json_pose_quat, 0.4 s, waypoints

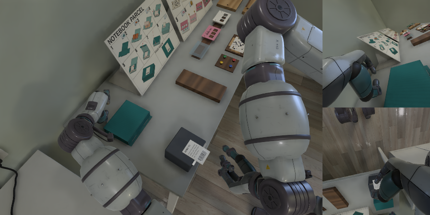R 499 46 151, 68 -66 -32, -7 37 -92, 11, tips 22 35 153, 24 79 155, 9 54 93. L 989 30 77, 16 -41 -90, -33 83 -44, 9, tips 24 -37 133, 26 -79 135, 9 -54 92. Base. Camera 575 375 836, 24 -49 -84, -89 -45 1
{"right": {"position": [0.499, 0.046, 0.151], "rotation": [0.285, -0.234, 0.778, -0.508], "gripper": 0.011, "thumb": [0.022, 0.035, 0.153], "index": [0.024, 0.079, 0.155], "middle": [0.009, 0.054, 0.093]}, "left": {"position": [0.989, 0.030, 0.077], "rotation": [0.040, -0.184, 0.956, -0.223], "gripper": 0.009, "thumb": [0.024, -0.037, 0.133], "index": [0.026, -0.079, 0.135], "middle": [0.009, -0.054, 0.092]}, "base": [0.000, 0.000, 0.000]}

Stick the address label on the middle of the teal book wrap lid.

{"right": {"position": [0.511, 0.073, 0.087], "rotation": [0.322, -0.394, 0.672, -0.538], "gripper": 0.010, "thumb": [0.022, 0.037, 0.153], "index": [0.024, 0.080, 0.155], "middle": [0.009, 0.055, 0.093]}, "left": {"position": [0.991, 0.030, 0.078], "rotation": [0.045, -0.189, 0.955, -0.223], "gripper": 0.010, "thumb": [0.024, -0.038, 0.133]}}
